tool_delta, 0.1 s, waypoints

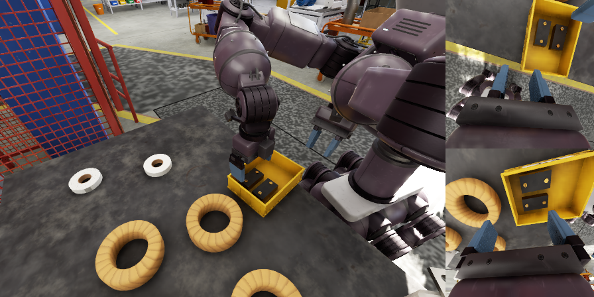R 64 393 373, 1 100 0, 74 -1 68, 94. L 254 388 423, -39 85 -35, -68 -1 74, 40. Camera 538, -2 67 74, 100 3 0

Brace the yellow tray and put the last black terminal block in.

done
